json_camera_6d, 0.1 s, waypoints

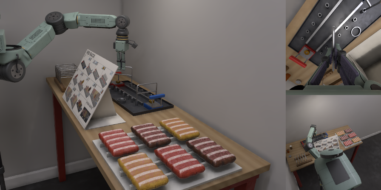R -119 -160 1453, -5 94 34, -24 32 -92, 4. Base. Camera 505, 5 -94 -34
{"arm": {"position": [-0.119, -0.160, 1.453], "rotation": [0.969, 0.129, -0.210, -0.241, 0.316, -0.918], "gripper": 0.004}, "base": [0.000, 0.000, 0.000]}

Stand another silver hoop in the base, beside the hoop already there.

{"arm": {"position": [-0.075, -0.139, 1.428], "rotation": [0.997, 0.028, 0.071, 0.057, 0.338, -0.939], "gripper": 0.000}, "base": [0.001, 0.000, 0.000]}
